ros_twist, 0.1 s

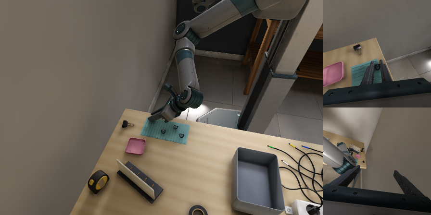R 509 22 442, 46 78 -43, 88 -36 30, 128. L 521 454 19, 65 -17 -74, -26 -97 0, 20. Camera 362 1061 739, 13 -68 -72, -98 -18 -1

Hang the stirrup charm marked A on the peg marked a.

right_twist: {linear: {x: 0.000, y: 0.000, z: 0.000}, angular: {x: 0.00, y: 0.00, z: 0.00}}
right_gripper: {position: 0.128}
left_twist: {linear: {x: -0.005, y: -0.001, z: 0.010}, angular: {x: 0.00, y: 0.00, z: 0.00}}
left_gripper: {position: 0.019}
